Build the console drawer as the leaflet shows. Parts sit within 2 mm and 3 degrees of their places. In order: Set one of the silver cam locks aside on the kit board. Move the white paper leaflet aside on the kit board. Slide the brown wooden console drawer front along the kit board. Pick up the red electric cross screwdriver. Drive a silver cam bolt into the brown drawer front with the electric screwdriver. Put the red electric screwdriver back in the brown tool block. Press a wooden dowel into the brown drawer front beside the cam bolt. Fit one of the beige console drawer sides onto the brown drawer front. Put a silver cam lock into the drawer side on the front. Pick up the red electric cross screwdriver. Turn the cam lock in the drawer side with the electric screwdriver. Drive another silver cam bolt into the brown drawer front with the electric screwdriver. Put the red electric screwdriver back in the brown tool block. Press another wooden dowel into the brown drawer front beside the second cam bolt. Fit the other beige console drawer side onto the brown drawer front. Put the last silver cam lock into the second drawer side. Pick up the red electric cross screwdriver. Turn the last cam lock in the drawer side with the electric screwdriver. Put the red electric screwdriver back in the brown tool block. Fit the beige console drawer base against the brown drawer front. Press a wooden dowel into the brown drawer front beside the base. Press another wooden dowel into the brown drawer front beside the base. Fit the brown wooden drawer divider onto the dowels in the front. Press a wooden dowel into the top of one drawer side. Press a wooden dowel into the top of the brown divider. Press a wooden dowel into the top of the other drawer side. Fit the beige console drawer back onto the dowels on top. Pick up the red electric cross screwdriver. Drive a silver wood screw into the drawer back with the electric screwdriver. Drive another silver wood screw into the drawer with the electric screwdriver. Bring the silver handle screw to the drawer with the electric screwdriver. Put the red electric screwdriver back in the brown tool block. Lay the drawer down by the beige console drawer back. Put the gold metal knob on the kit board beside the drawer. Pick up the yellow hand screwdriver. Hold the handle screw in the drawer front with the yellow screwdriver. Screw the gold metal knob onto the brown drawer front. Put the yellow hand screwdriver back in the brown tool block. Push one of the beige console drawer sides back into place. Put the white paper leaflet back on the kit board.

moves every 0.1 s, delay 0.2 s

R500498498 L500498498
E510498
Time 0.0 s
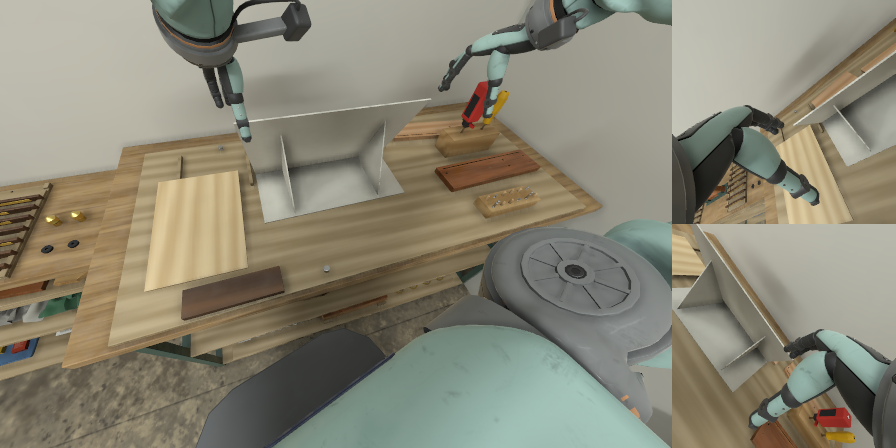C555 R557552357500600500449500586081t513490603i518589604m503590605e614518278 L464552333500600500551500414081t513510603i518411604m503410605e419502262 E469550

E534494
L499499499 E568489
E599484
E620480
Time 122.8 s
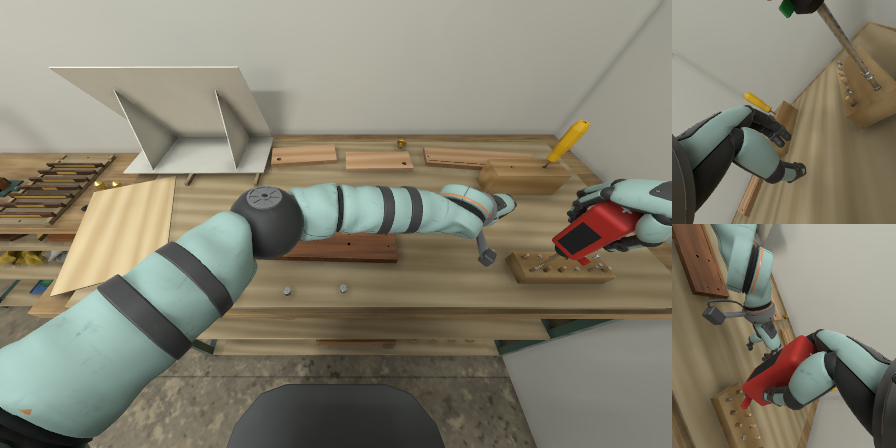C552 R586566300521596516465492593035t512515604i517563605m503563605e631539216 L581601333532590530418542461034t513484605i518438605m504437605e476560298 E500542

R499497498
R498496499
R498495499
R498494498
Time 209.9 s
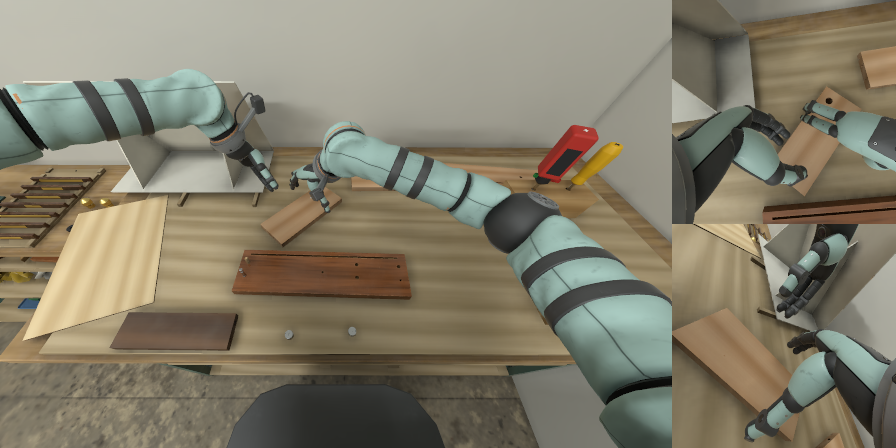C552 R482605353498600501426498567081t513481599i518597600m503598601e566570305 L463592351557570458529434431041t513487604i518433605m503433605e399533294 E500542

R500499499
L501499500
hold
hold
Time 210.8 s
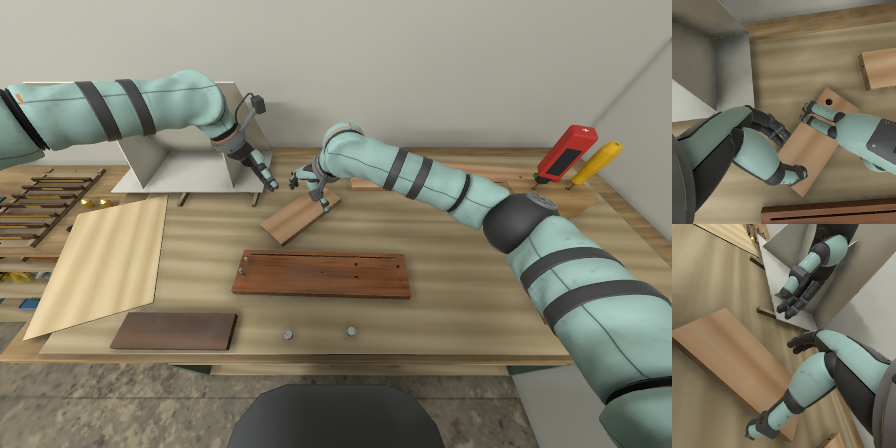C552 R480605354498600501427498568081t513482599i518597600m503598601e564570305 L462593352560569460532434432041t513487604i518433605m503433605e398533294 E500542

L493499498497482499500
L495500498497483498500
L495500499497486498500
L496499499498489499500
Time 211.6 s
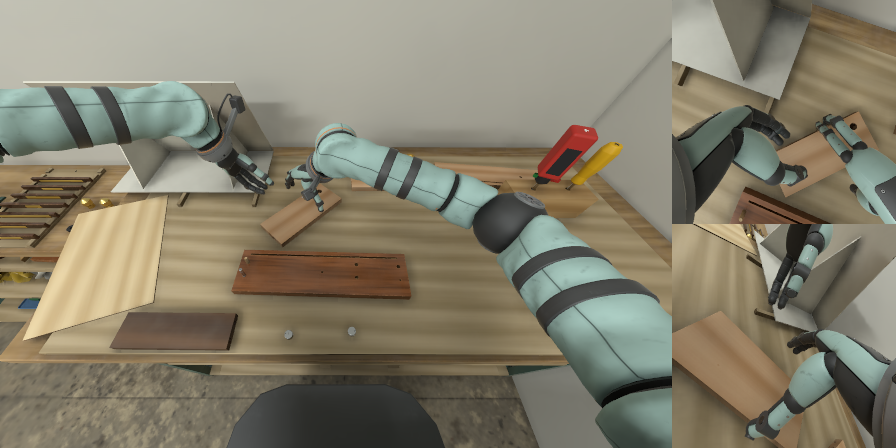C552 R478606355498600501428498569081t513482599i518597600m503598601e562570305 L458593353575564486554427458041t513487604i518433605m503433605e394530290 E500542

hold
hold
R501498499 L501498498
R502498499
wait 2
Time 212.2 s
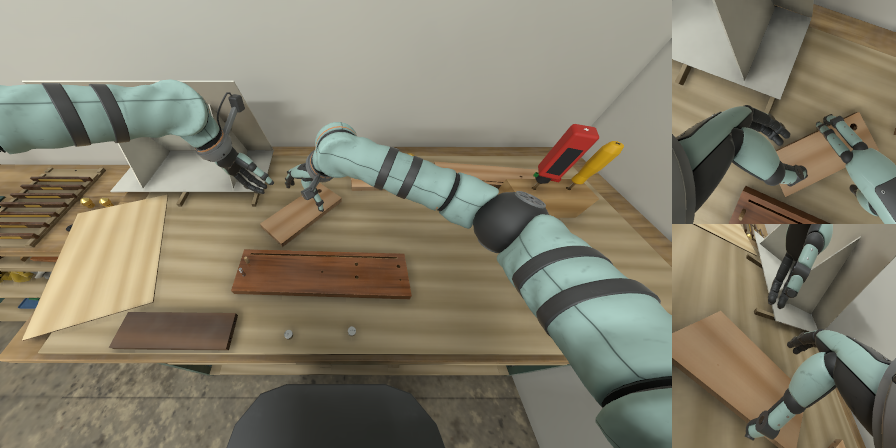C552 R478606355498600501428498569081t513482599i518597600m503598601e562570305 L458593352575564486554427458041t513487604i518433605m503433605e394529289 E500542

hold
R501510498
R502521498501500500500
R502523498
R501519498
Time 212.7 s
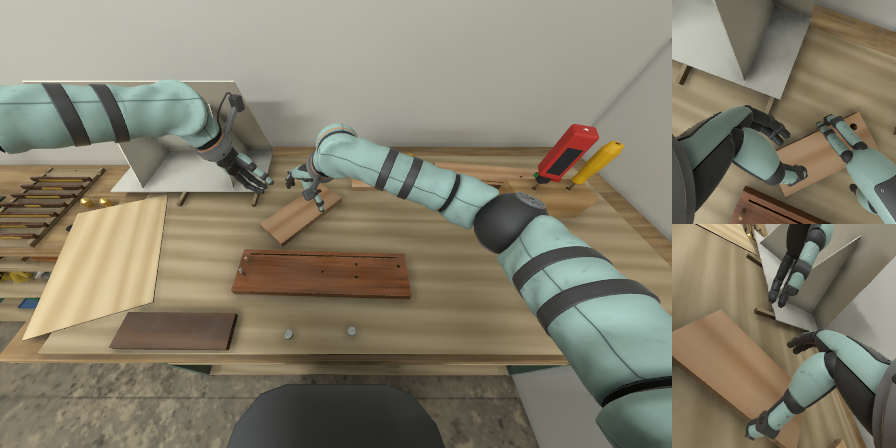C552 R479608355498600501428498569081t513482599i518597600m503598601e562571305 L458593352575564486554427458041t513487604i518433605m503433605e394529289 E500542

R500510499
R501502499
hold
hold
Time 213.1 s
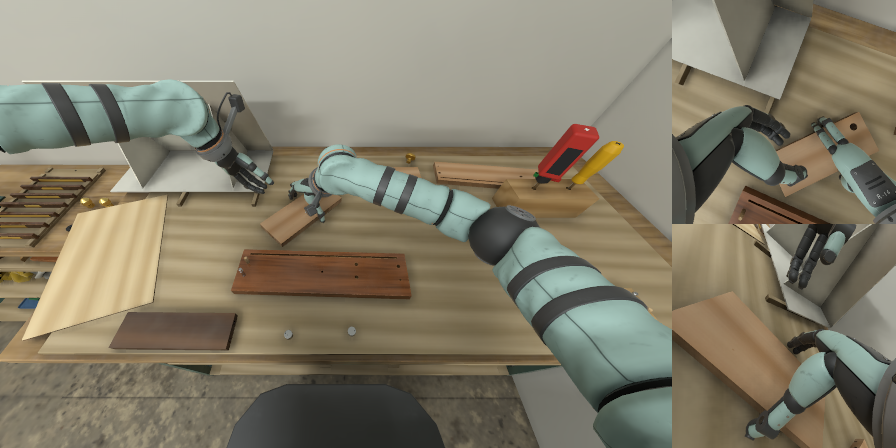C552 R479616355498600502428497569081t513482599i518597600m503598601e562576303 L458593352575564486554427458041t513487604i518433605m503433605e394529289 E500542

Rt500502501i500496502m500496502
Rt500507504i500491505m500491504
Rt500510505i500488505m500487504
Rt500509504i500487503m500488502
Rt500510503m500490501
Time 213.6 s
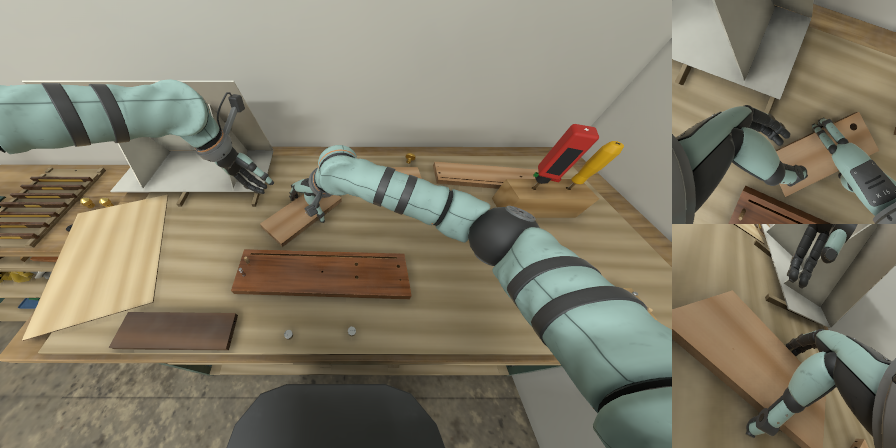C552 R479616355498600502428497569081t513485601i518592603m503592604e562576303 L458593352575564486554427458041t513487604i518433605m503433605e394529289 E500542

Rt500502500i500501500m500499500
Rt500509502i499494502m500498501
Rt500518504i499486503m500494501
Rt501525504i499480503m500490501
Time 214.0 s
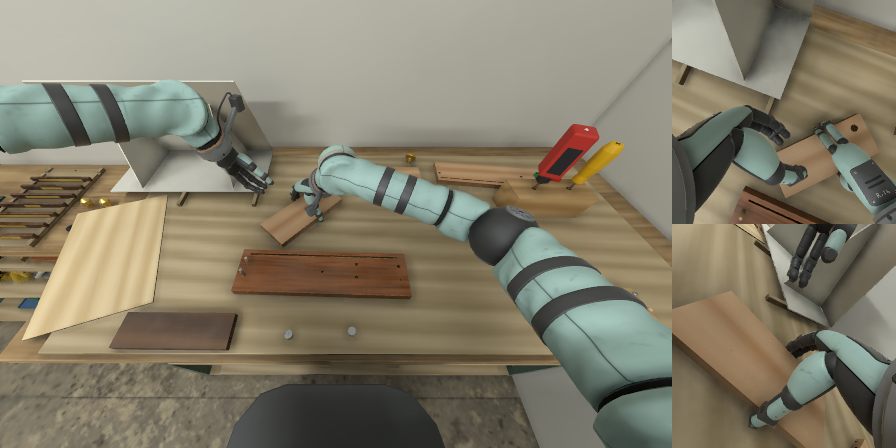C552 R479616355498600502428497569081t513490603i518586604m503585605e562576303 L458593352575564486554427458041t513487604i518433605m503433605e394529289 E500542

Rt501525503 L501498499
Rt501529504i500479501m500488500
hold
hold
R502498498503500503500
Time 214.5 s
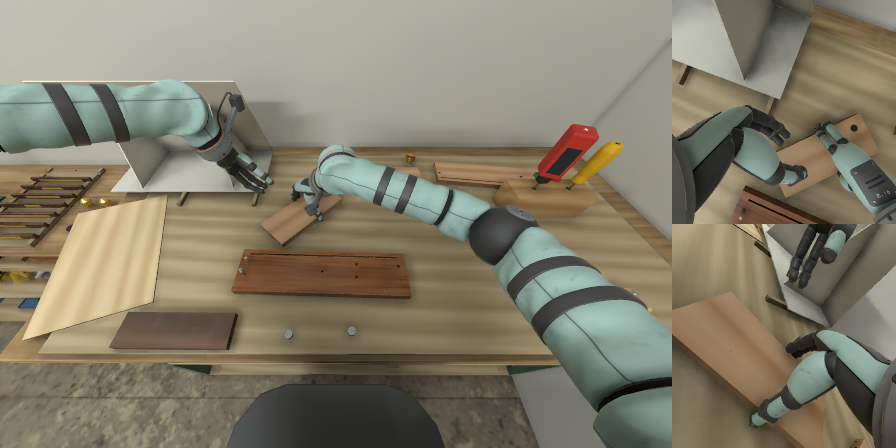C552 R479616355498600502428497569081t512490603i518583605m503583605e562575303 L458593353575564486554427458041t513487604i518433605m503433605e394529290 E500542

R502496497505500506500
R503494497507500508500
R504493496510500510500
R504491496512499512500
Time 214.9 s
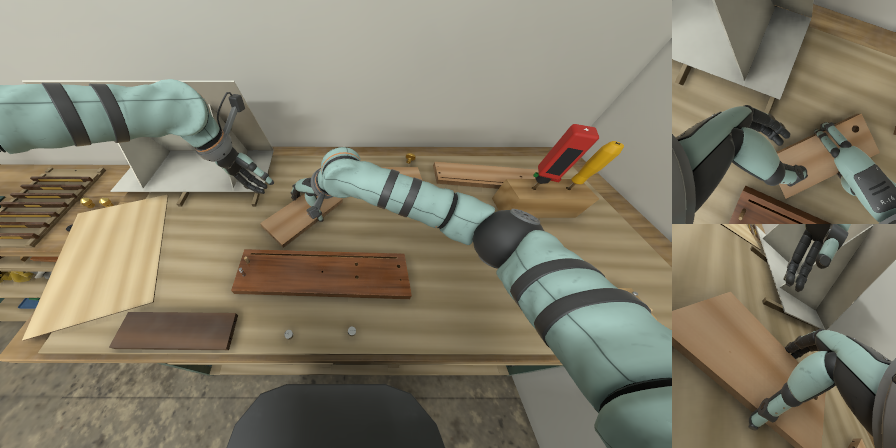C552 R479615355492599508429488569081t512490603i518583605m503583605e566578302 L458593353575564486554427458041t513487604i518433605m503433605e394529289 E500542

R505491495512499513500
R505491494512500513500
R505492494513500513500 L502500498
R505493495512500513500 L506510497
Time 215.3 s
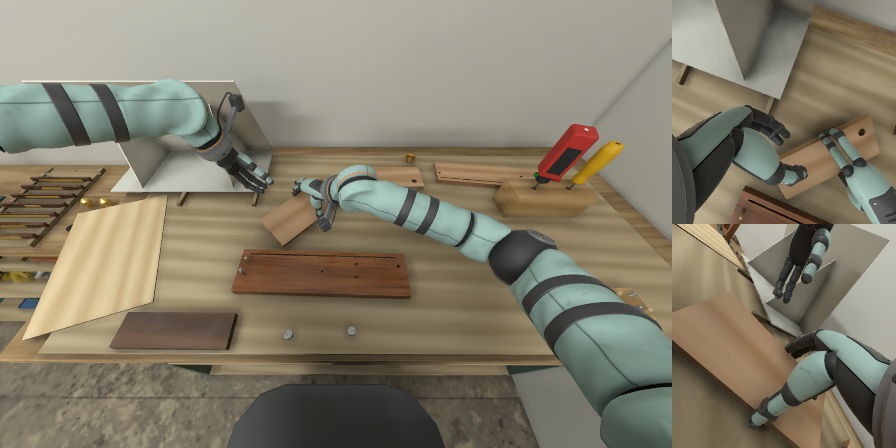C552 R480612354476594523432467565080t513490603i518582605m503583605e572584298 L458593353575564486554427458041t513487604i518433605m503433605e394529290 E500542

R504495495511500511500 L510520497
R503498497509500509500 L510522497
R502502499506500507500t501524501i499483499m500492499 L508518498
R500504500504500504500 L504509499
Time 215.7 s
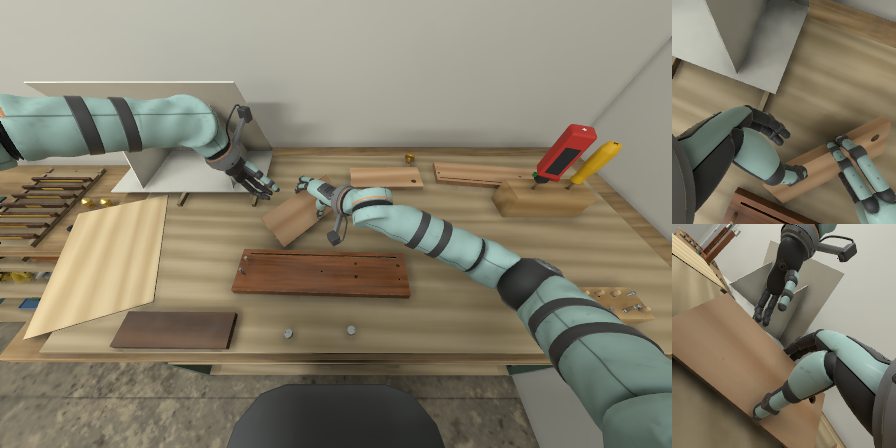C552 R481608353462584538439446558067t512499606i518578606m503579606e578593292 L460599352575564485554427458041t513487604i518433605m503433605e395531292 E500542

L501502500
R499505501
hold
hold
hold
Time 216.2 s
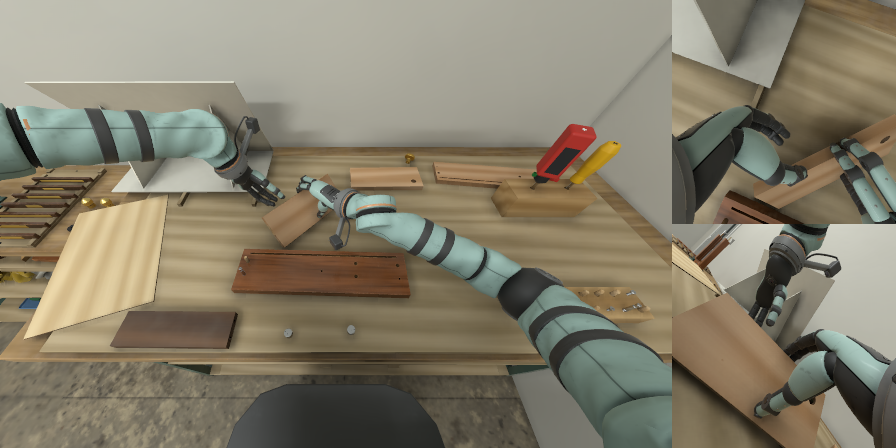C552 R482607353458581541441442556065t511500606i517577605m503578605e579597289 L462603352575564486554427458041t513487604i518433605m503433605e396534294 E500542

L499499501
hold
L499499501
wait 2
L508498495505500505500
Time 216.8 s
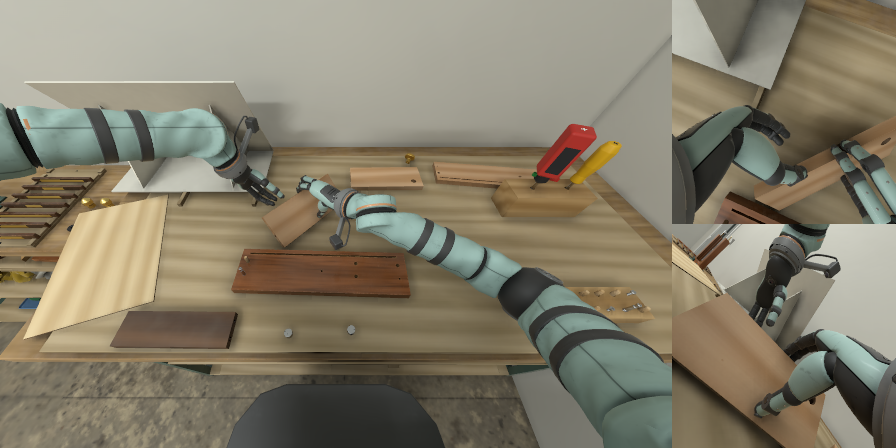C552 R482607353458581541441442556065t511500606i517577605m503578605e579597289 L462603352575564486554427458041t513487604i518433605m503433605e396534294 E500542

L516497491509500509500t500498500i500503500m500503500
L519501491508500508500t500496500m500502500
L518506494505500505500t501486498i499508499m500504499
L515509496t500497500i500502500m500501500
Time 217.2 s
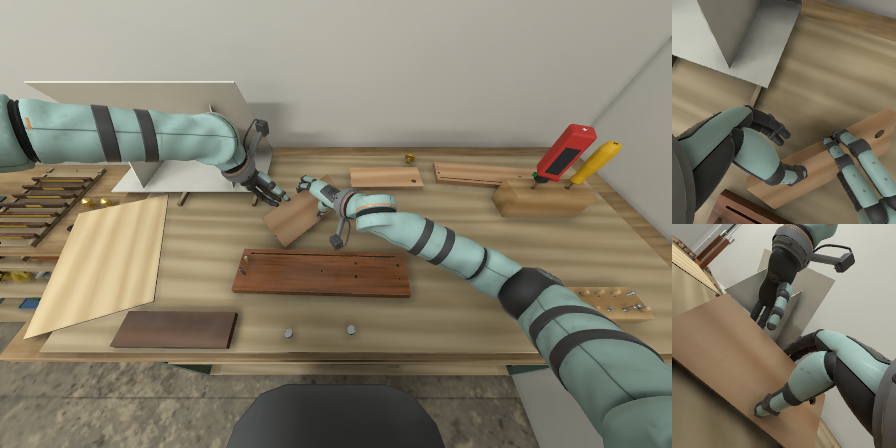C552 R482607353458581541441442556065t511500606i517577605m503578605e579597289 L466603350570571491560436452040t513487605i518435605m503435605e398530294 E500542

L512509498t500502500i500499500e512500507
L506505499e507500504
hold
hold
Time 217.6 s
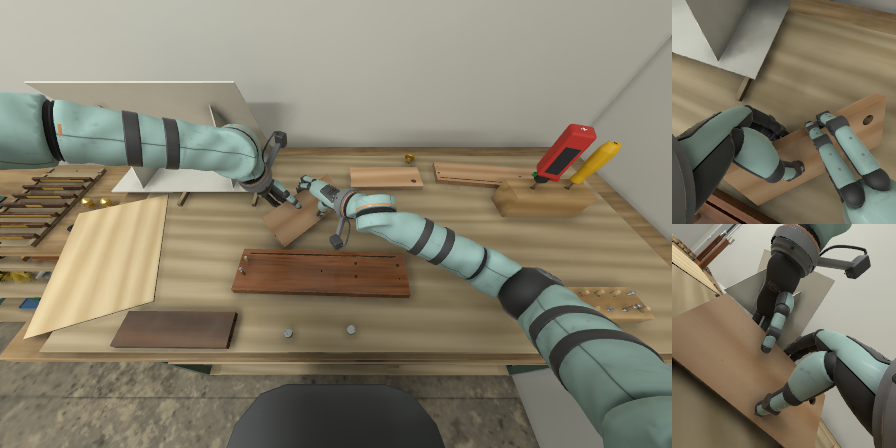C552 R482607353458581541441442556064t511500606i517577605m503578605e579597289 L472606349568573493561439450033t513482604i518437605m503436605e404529297 E500542

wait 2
Lt500498500i500502500m500503500
Lt500495500i500504500m500505500
Li500504500m500505500
Lt500496500i500504500m500505500
Lt500496500i500504500m500505500
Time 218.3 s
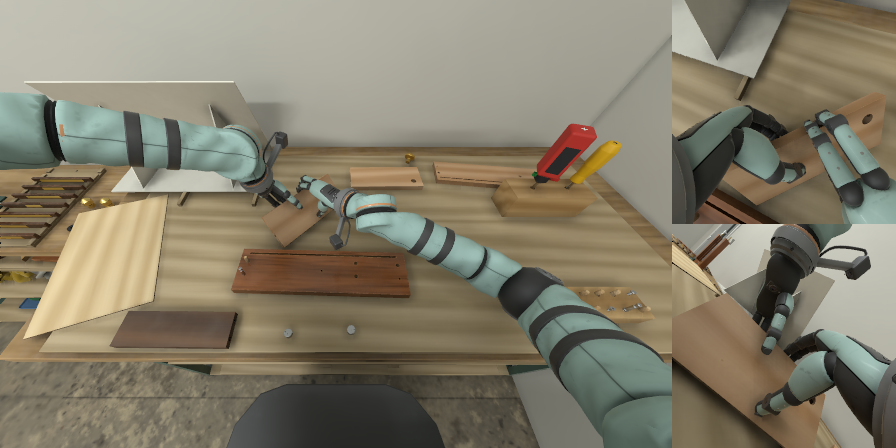C552 R482607353458581541441442556064t511500606i517577605m503578605e579597289 L472607349568573493561439450032t513483604i518438605m503439605e404529297 E500542

Li500504500m500505500
Lt500496500i500504500m500505500
Lt500496500i500504500m500505500
Lt500496500i500504500m500505500
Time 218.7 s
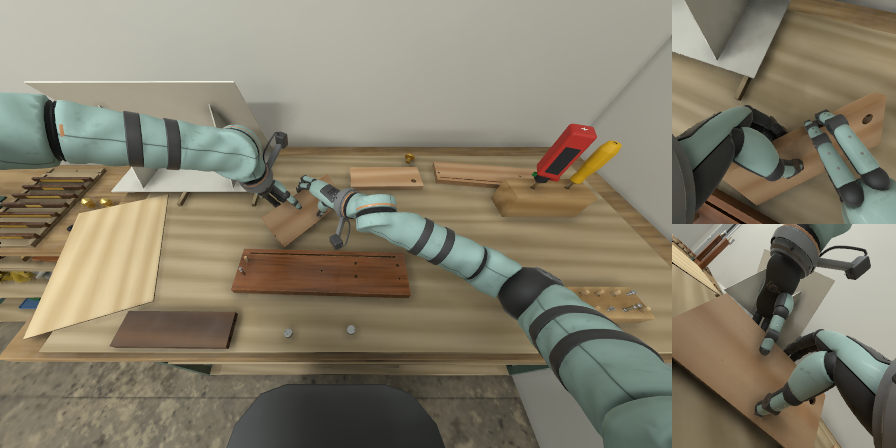C552 R482607353458581541441442556064t511500606i517577605m503578605e579597289 L472607349568573493561439450021t513478604i518443605m503445605e404529297 E500542

Lt500496500i500504500m500505500
Lt500496500i500504500m500500499
Lt500501500i500504500
Lt500499500i500500499m500503499
Lt501488496i500507497m500507498
Lt502477491i499513495m501510497
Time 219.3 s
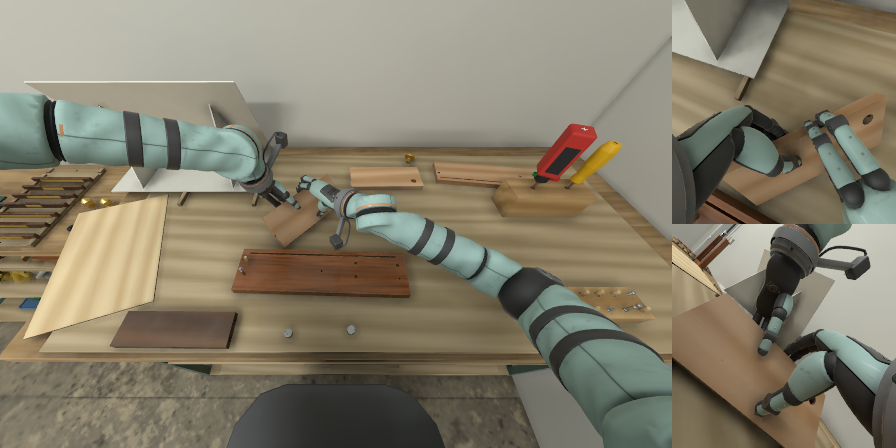C552 R482607353458581541441442556064t511500606i517577605m503578605e579597289 L472607349568573493561439450013t513474605i518449605m503449605e404529297 E500542

Lt503470486i499518493m501512495
Li499518492
Lm500512494
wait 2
R500499500500500500500
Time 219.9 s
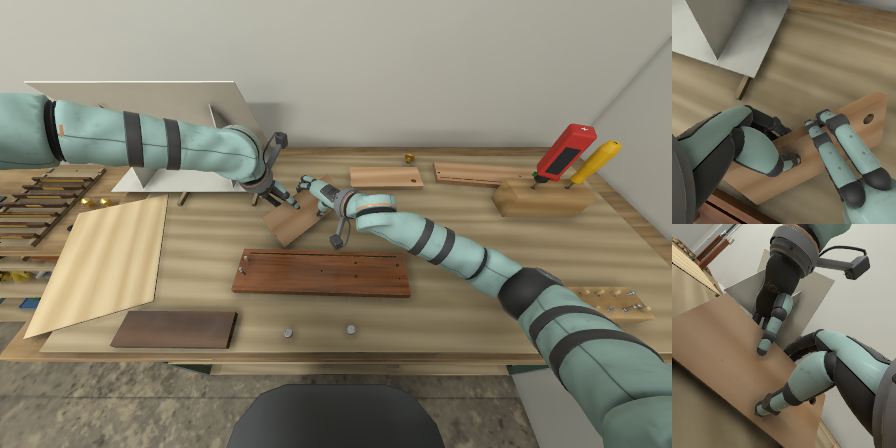C552 R482607353458581541441442556064t511500606i517577605m503578605e579597289 L472607348568573493561439450009t513472604i522451605m503450605e404529297 E500542

hold
Rt502519499i500483500m501492500
Rt502518498i500483499 Lt504471486m501511495
R500499500500500500500m500493499
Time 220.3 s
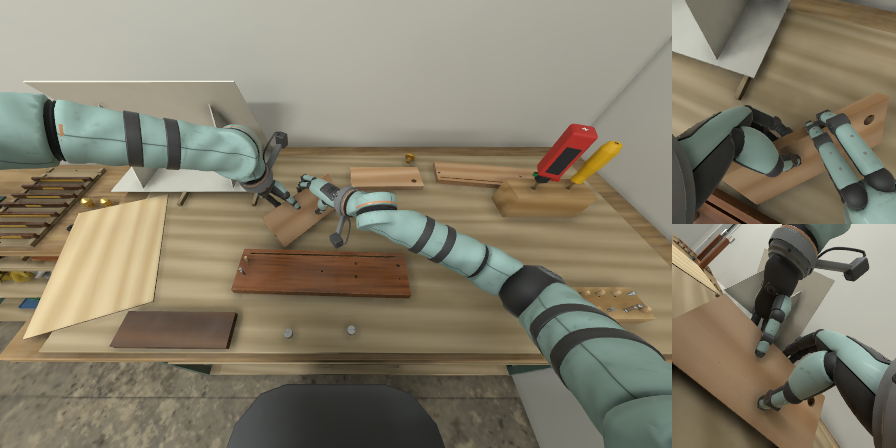C552 R482606352459582540441443557056t511507607i517575605m503576605e579596290 L472606348568573493561439450009t513473604i523451604m503451605e404529297 E500542

Rm500492499
Rt502514497i500483498m500492499
Rt502522493i500473495m500482498
Lt505470485i494517492
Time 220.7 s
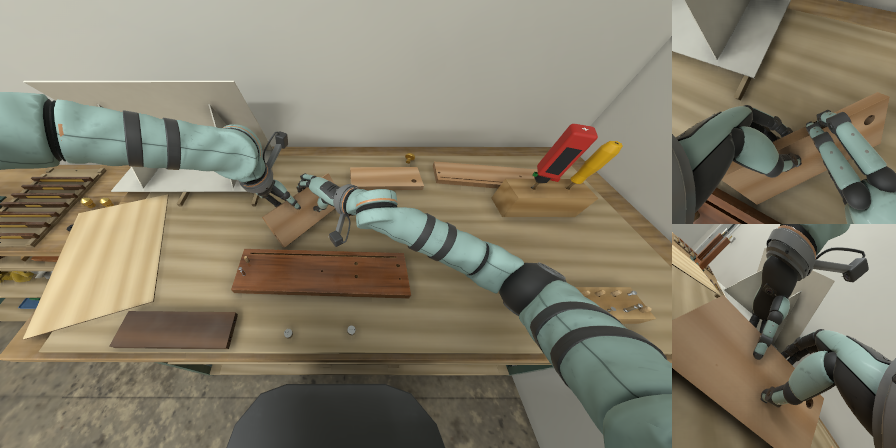C552 R482605352459582540440443557045t512515606i518572606m503572605e579595290 L472606348568573493561439450009t513473604i523452604m504451605e404529297 E500542

Rt501514497i499479498m500487499
Rt500490503i499498502m500503501
R502505498t500470503i500516500m500517500 L500500500500500501500i500515493
Rt500466502i500519498m500519499
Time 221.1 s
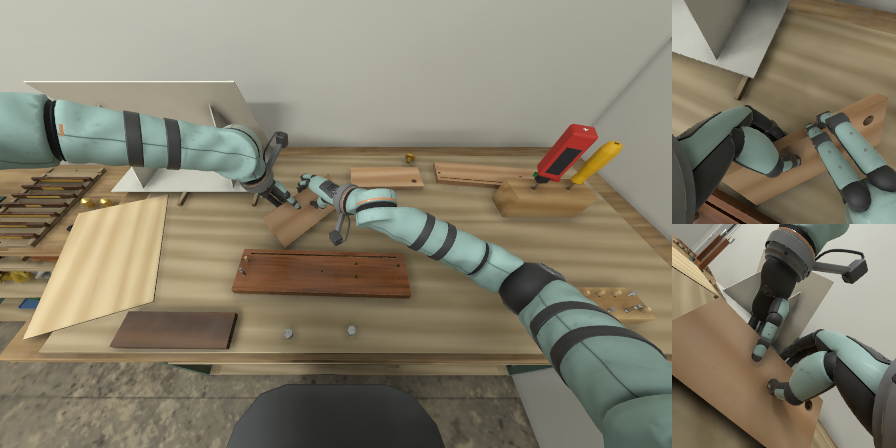C552 R482605353459582540441443557029t513527602i518568606m503569606e579595290 L472606348568573493561439450009t513473604i515451604m504451605e404529297 E500542

Rt500464496i500518496m500518498
Rt500475493i500509498m500508499
Rt500490496i500502499m500502499
Rt500501500
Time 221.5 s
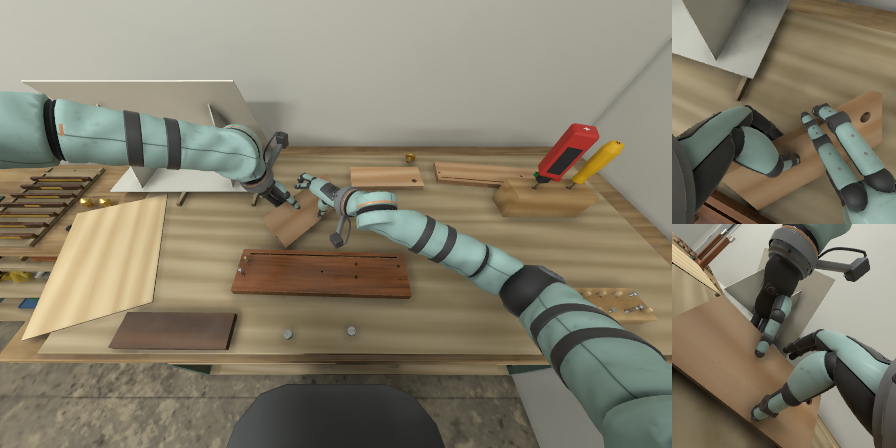C552 R482606352459582540441443557081t513491604i518589604m503589605e579596289 L472607348567574493561439450009t513471604i513450604m503450606e404529296 E500542

Rt500506502 Lt504473486
hold
hold
Lt503473487i503518492
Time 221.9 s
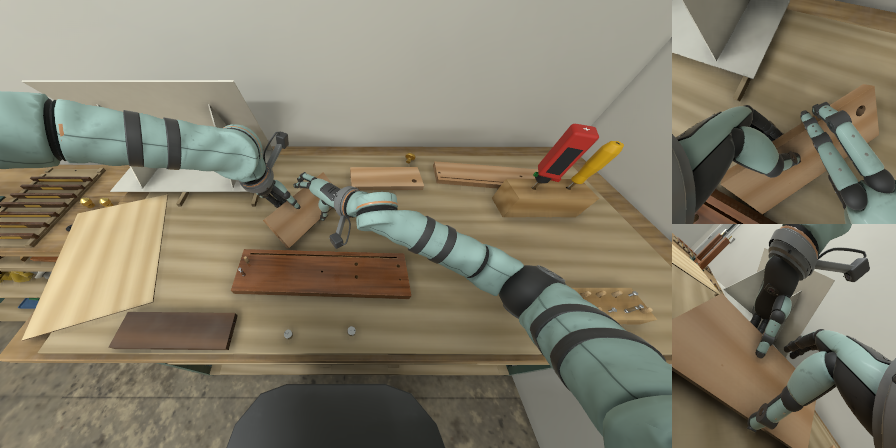C552 R482606352459582540441443557081t513488603i518589604m503589605e579596289 L472607348567574493561439450008t514471604i513449605m503450606e404529296 E500542

hold
R500499499501500502500
R500499498502500502500
Lt502473487i503519492
R500499499
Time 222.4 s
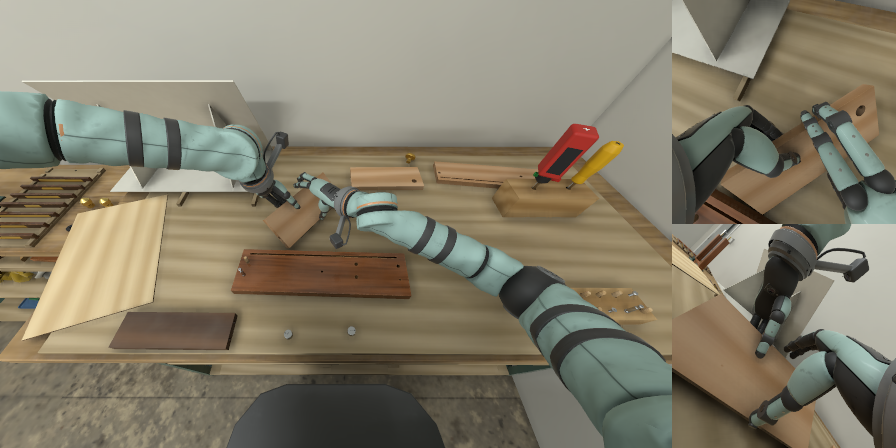C552 R482606352458581540442442556081t513490603i518589604m503589605e579596288 L472607348567574493562439450008t514471604i513450604m503450606e404529296 E500542

hold
Rt500501501i500498501m500498501 Lt500472487i493516493
R502493497499500499500t500496498i500504498m500504498
R505485495496500497500t500492496i500507496m500508496
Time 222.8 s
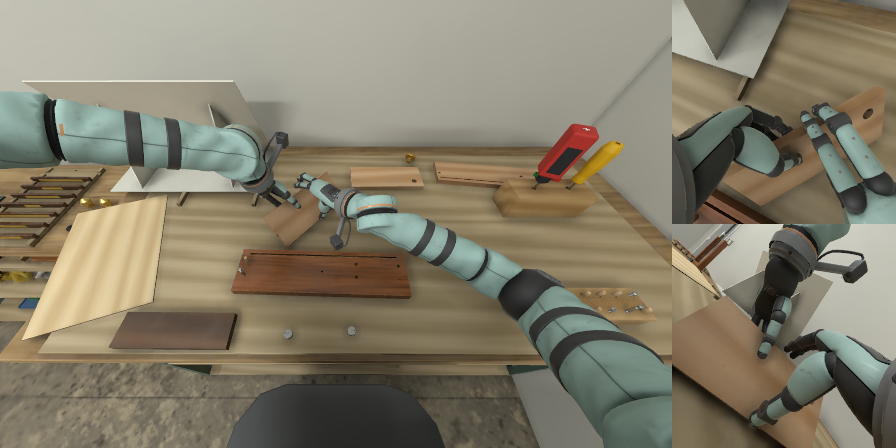C552 R482606352457580541442441556081t513490603i518589604m503589605e579597288 L472607348567574493562439450009t515473604i525452605m504451605e404529296 E500542

R509475493493501493500 Li499518492
R511466490490501490500i500505497
R520466487488502489500t500498499
R533472482488504489500
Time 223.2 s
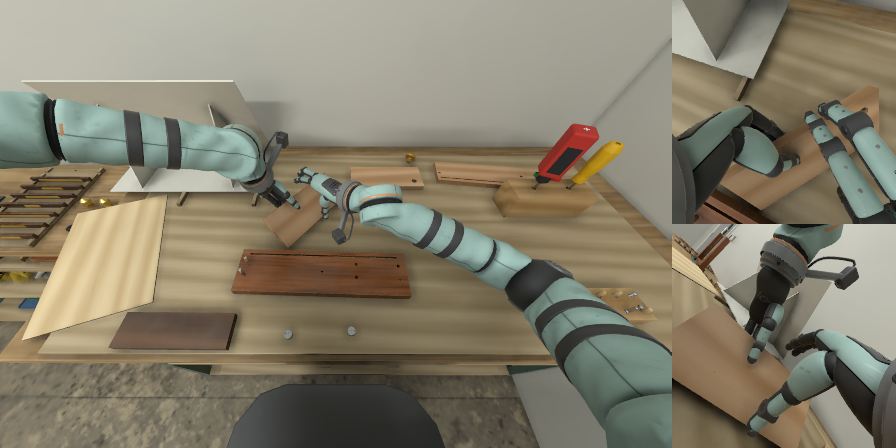C552 R484600350462585537439447559081t513484600i518594601m503595602e581591291 L472607348567574493562439450009t513471604i515450605m503450606e404529296 E500542

R540477479489505490500
R543479479490505491500t500500499
R544480479489505491500 L501490499
R543480479489506491500 L500478499
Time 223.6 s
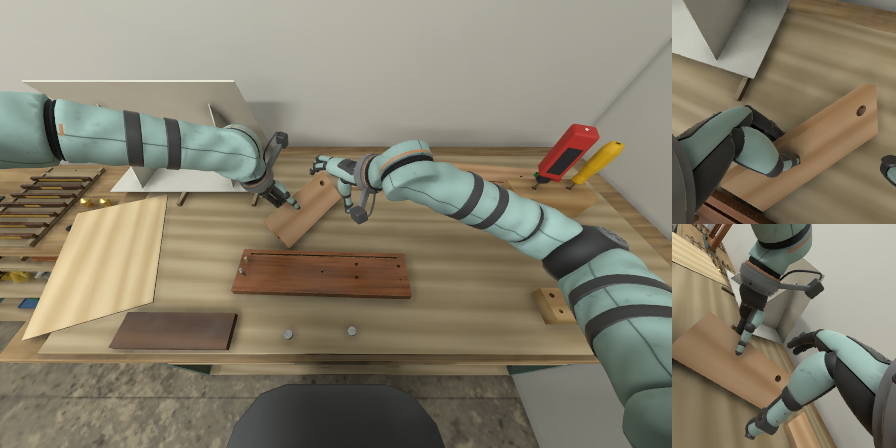C552 R497589343478595523436468570081t513482600i518596600m503597601e590575295 L472607348567574493562439450009t513471604i515450605m503451606e404529296 E500542

R541480480490506491500 L500469499
R539482481490505492500 L500465498
R532485484491504493500 L500467498
R523489488494503495500 L500473499
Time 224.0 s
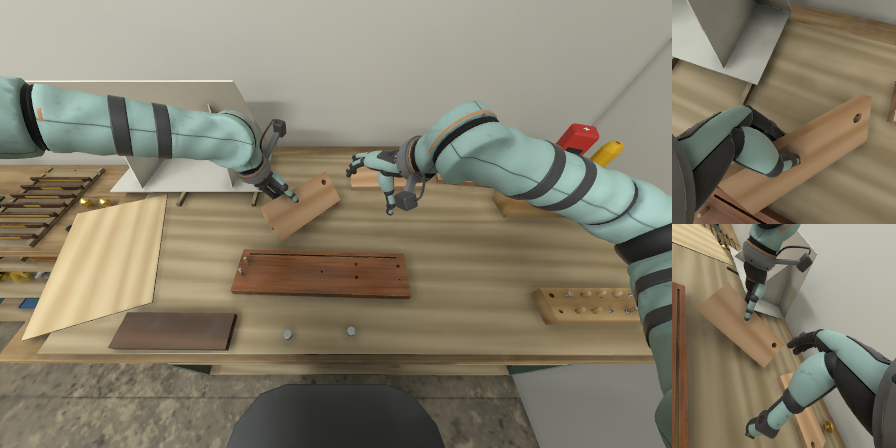C552 R516581334492599510439487578081t513483599i518596600m503597601e603560291 L472599348567574493562439450008t513471604i515450605m503451605e403525294 E500542

R513493494496502497500 L500483500
R505496498 L500492500
hold
hold
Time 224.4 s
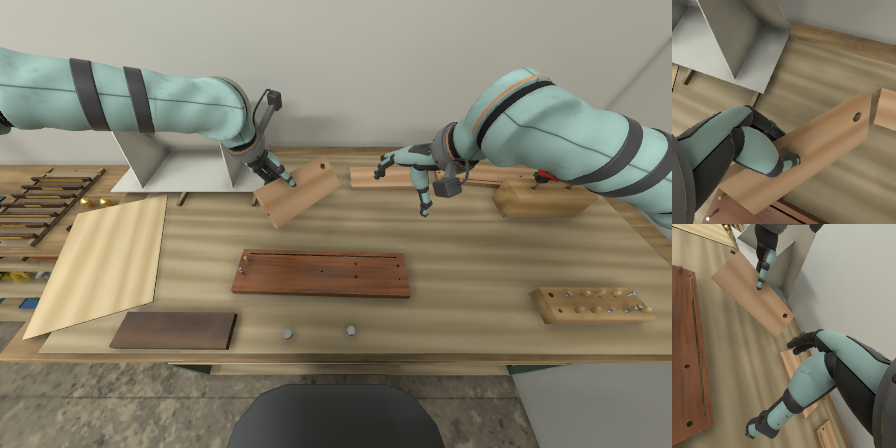C552 R527576329500600500443499582081t513483599i518596600m503597601e609551287 L472588348567574493562439450008t513471604i515450605m503451605e403520292 E500542

hold
hold
L499498498t501473487i502519491
L499498497
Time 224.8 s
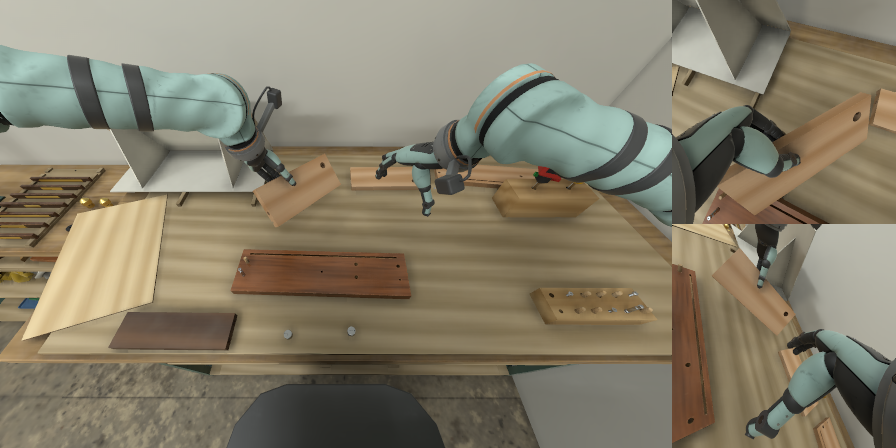C552 R527576328500600500443500582081t513483599i518596600m503597601e609550287 L472588348567574493562439450008t513471604i515450605m503451605e403520292 E500542

hold
hold
L500496499501501500500
L500482499502504500500
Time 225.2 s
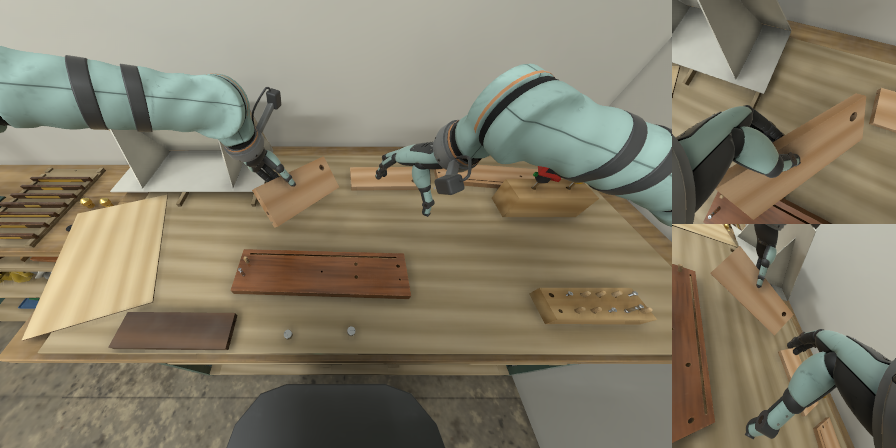C552 R527576329500600500443500582081t513483599i518596600m503597601e609550287 L472588348567574493562439450008t513472604i513450604m503451605e403520292 E500542

L499466499503507501500
L499456498505511502500
L499452498507515503500
L498450498508517503500t500472487i503520491m501509496
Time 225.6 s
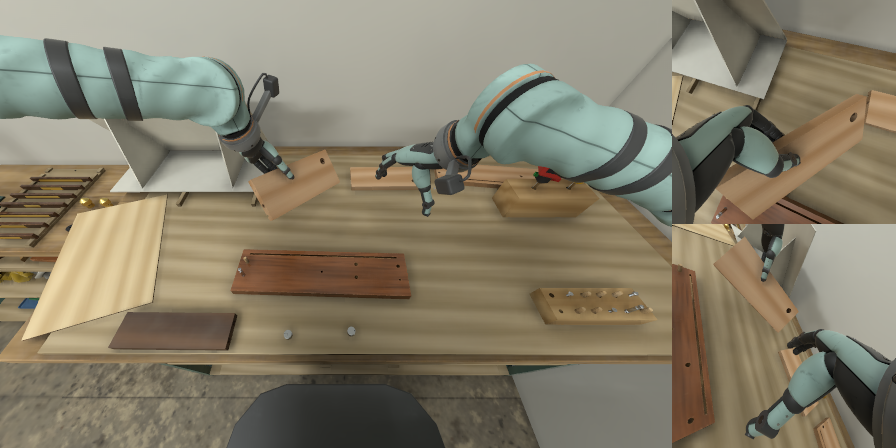C552 R527576328500600500443500582081t513483599i518596600m503597601e609550286 L472581348566575491559441445008t513472604i513450604m503451605e402517290 E500542

L499450498508517503500
L499452498508517503500
L499455499508516503500i500517492m500511495
L499459499508516504500i499515493
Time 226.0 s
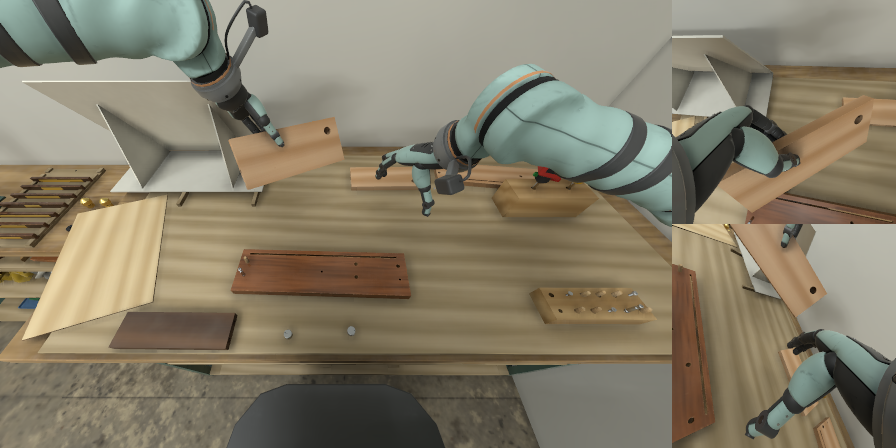C552 R527576329500600500443500582081t513483599i518596600m503597601e609551287 L471560347559579485546451426009t511472604i517451605m504450605e400512286 E500542

L499464498508516504500
L499468498508516504500t507472487i499514494m500513494
L498472498508516504500e503494498
L498476498508516504500
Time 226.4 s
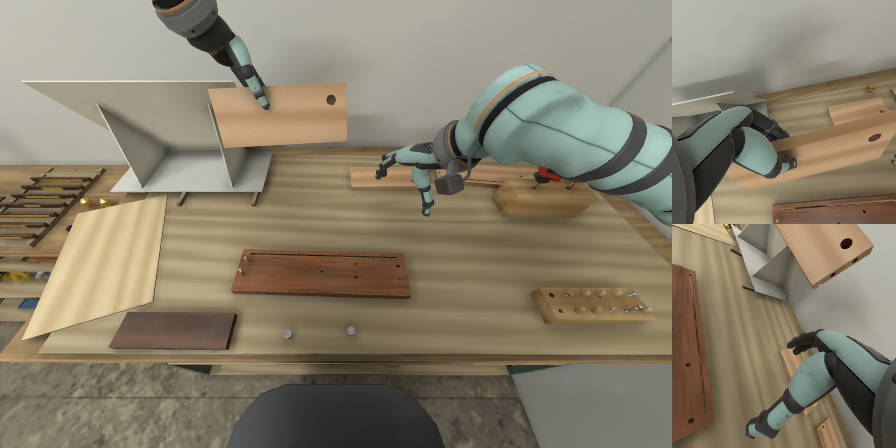C552 R527576329500600500443500582081t513483599i518596600m503597601e609551287 L470541347549585481526465410009t507472604i516452604m504449606e400508283 E500542

L498479498509516504500t508472487
L498483498509516505500
L498486499509515505500
L498488499509515505500
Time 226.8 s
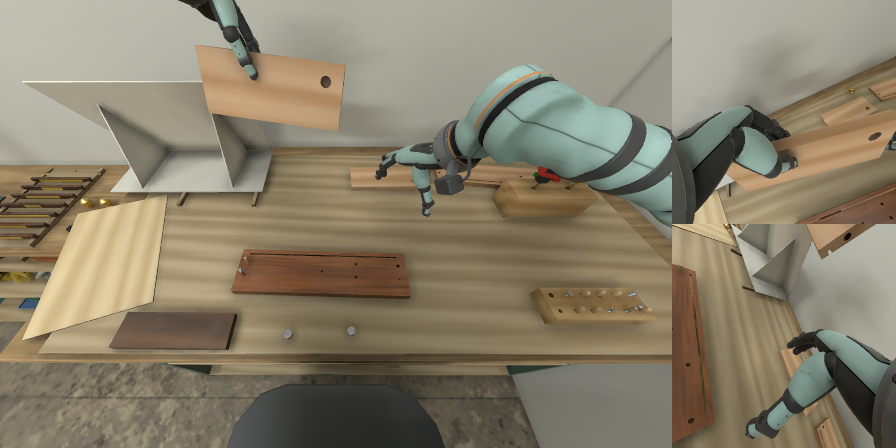C552 R527576329500600500443500582081t513483599i518596600m503597601e609551287 L469532347538591481504478402009t509472604i519452605m504449606e400506282 E500542

L498488498509515505500
L498490498509515505500t508471486
L498492498509515505500
L499492498509515506500
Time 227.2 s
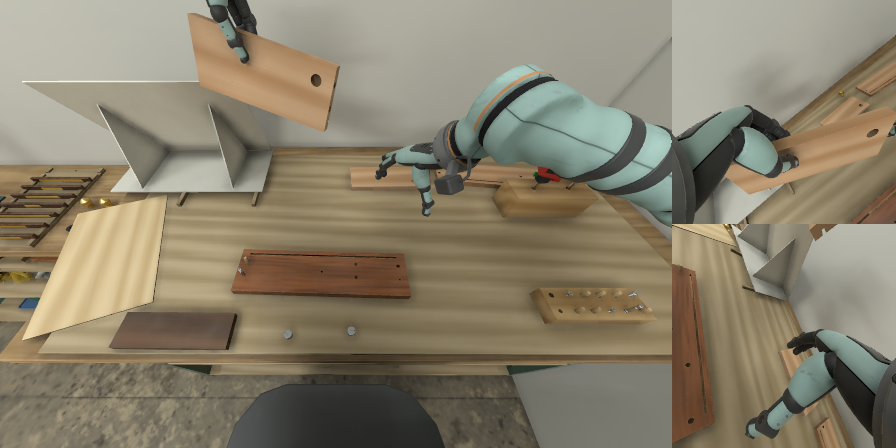C552 R527576329500600500443500582081t513483599i518596600m503597601e609551287 L468527347528595486485490402009t510472604i519452605m504449606e399507282 E500542

L499493498509515506500
L498495498510515506500
L498497498510514506500
L498498499510514506500
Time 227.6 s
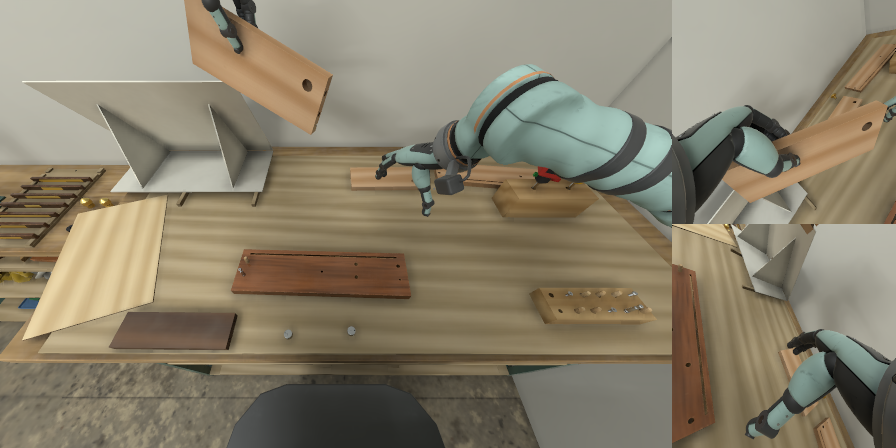C552 R527576329500600500443500582081t513483599i518596600m503597601e609551287 L467525347517598494463501407009t512472604i519451605m504450606e398509283 E500542

L498498499510514506500
L498500498510514506500
L499501498510514507500
L499502498510514507500
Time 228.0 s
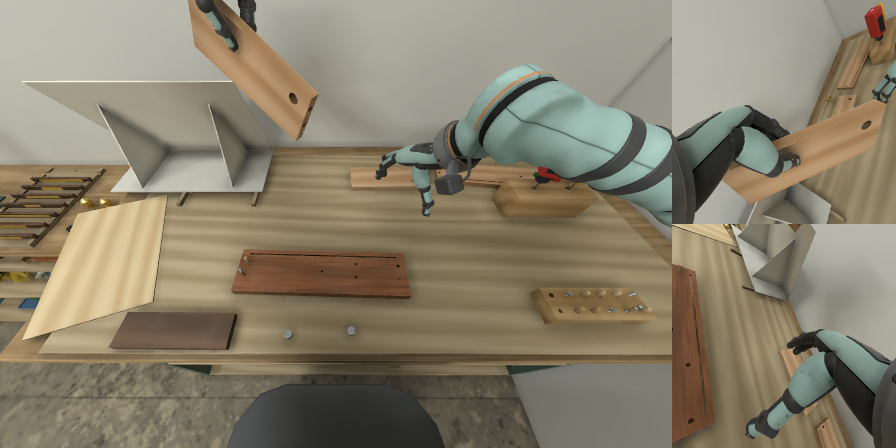C552 R527576329500600500443500582081t513483599i518596600m503597601e609551287 L466525347507599507443510418009t513472604i519451605m504450606e396512283 E500542

L498503499510513507500
L498505499511513507500
L499506498511513506500t506471486i498516492
L500507498511513507500
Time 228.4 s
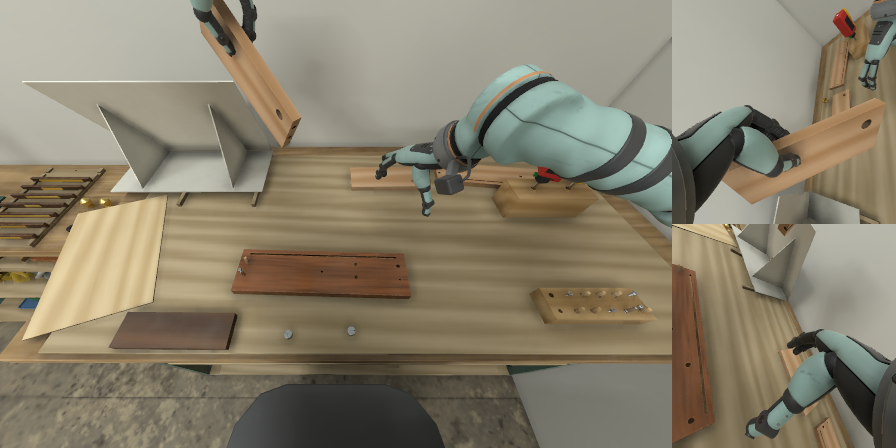C552 R527576329500600500443500582081t513483599i518596600m503597601e609551287 L465527348500597522426515434009t513472604i519451605m504450606e393515283 E500542

L499508499511513507500
L499512499511513507500
L500515498511513507500
L500518498511513507500e492511497
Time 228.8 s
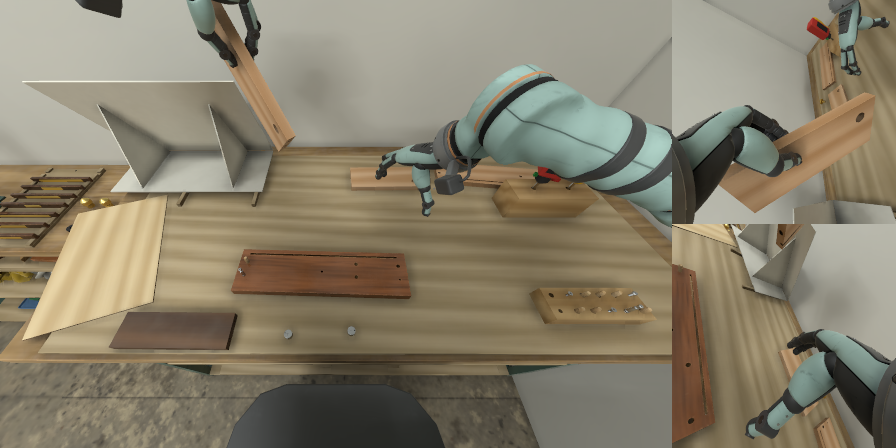C552 R527576329500600500443500582081t513483599i518596600m503597601e609551287 L465530348496592539413516453009t515472604i518450605m504451605e390520282 E500542

L500521498511512507500e490513496
L500524497512512508500m499509495
L500527497512512508500
L500531498512512507500
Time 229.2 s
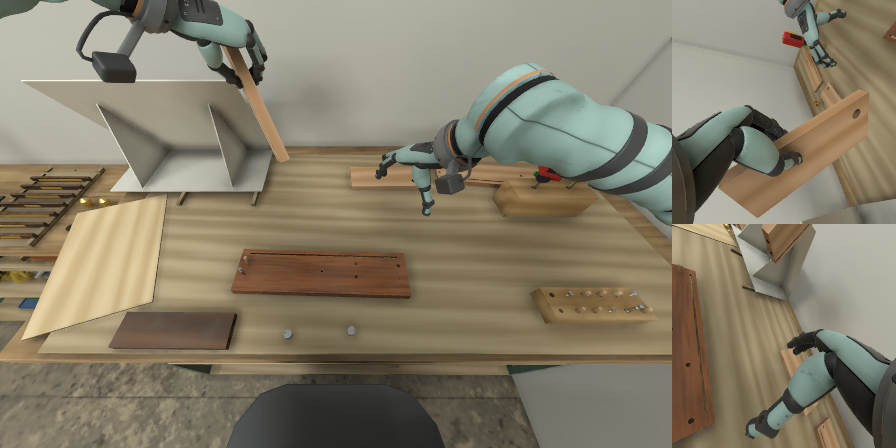C552 R527576329500600500443500582081t513483599i518596600m503597601e609551287 L464539349495583555404512474008t516472604i518450605m504452605e386525281 E500542

L501530498511511507500t501472486i499518492m501507497
L501519498507507504500
hold
L500499498i495515493m501509495
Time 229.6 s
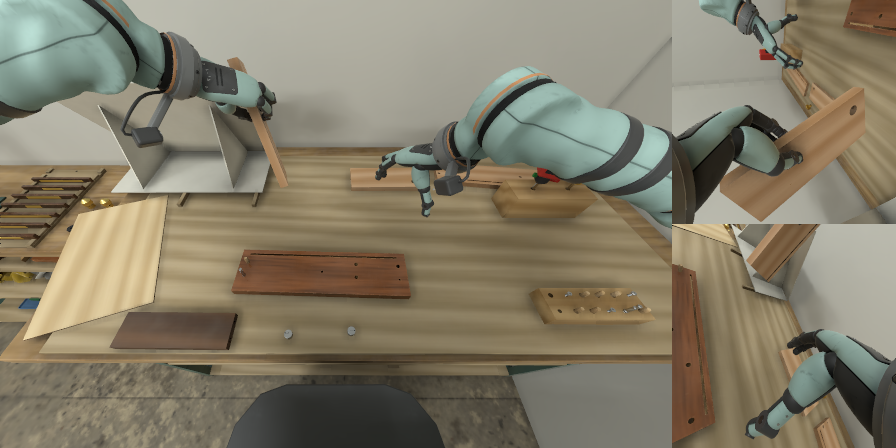C552 R527577329500600500443500582081t513483599i518596600m503597601e609551287 L465552349498571570400504493008t517472604i519450605m502452605e382534280 E500542

hold
L500501498501501501500
R500499499 L500515498505505504500t501473487i499519491m501510495
L501530498510509506500
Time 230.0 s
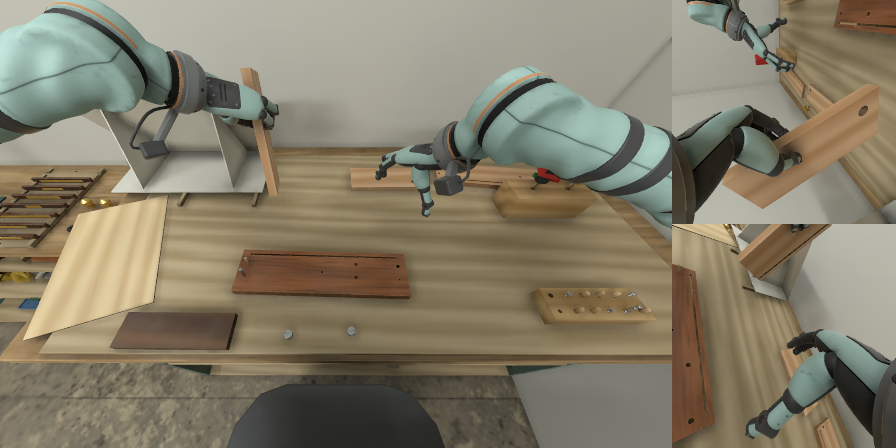C552 R527577329500600500443500582081t513483599i518596600m503597601e609551287 L465554349499569572400503495008t516471604i517449605m503451605e381535279 E500542

L501537498512511507500t500474488i501521491m501509496
L500537498512511507500
L500530498510509506500t498474487i502521490
L501521497508507505500
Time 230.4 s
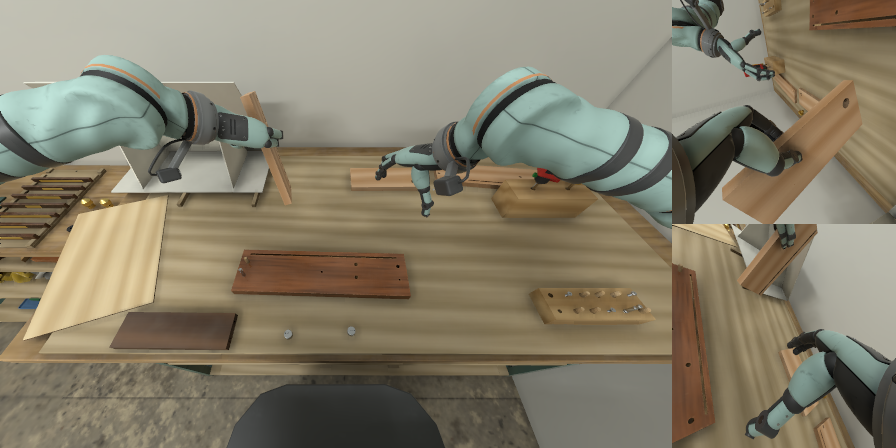C552 R527577329500600500443500582081t513483599i518596600m503597601e609551287 L465566349502560580400495507007t517470604i514449605m503452605e380542278 E500542

L501511498i500520491
Lt498473487i498518492
L500499498500500500500i498516493m500511495
L500498498
